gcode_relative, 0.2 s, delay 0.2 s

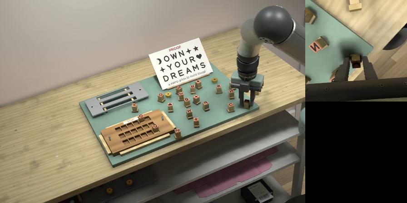R 216 -272 45, 0 0 -100, -66 75 0, 28. Base. Camera 970 829 1107, -26 -75 -61, -91 41 -12

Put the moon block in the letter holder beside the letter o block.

G91 G1 X0.0 Y0.0 Z5.9 A0.0 B0.0 C0.0 S0.2
